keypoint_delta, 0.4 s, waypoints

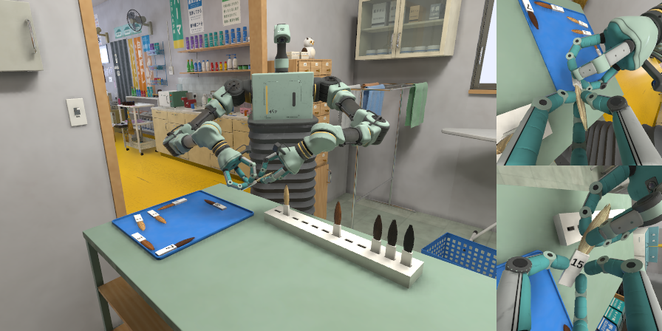R -6 364 960, 59 67 -45, -11 -48 -87, 21, tips 0 -24 133, 12 10 130, -12 10 131. L 42 343 974, -78 60 18, -48 -76 43, 7, tips 0 11 146, 10 -7 146, -9 -6 146. Base. Camera 487, -1 29 96, 100 3 0

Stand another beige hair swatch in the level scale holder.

R497497502500505509498496492t500495500i505503500m495503500 L501499501504506496498496502t500492496i493506496m507506496 B500500500
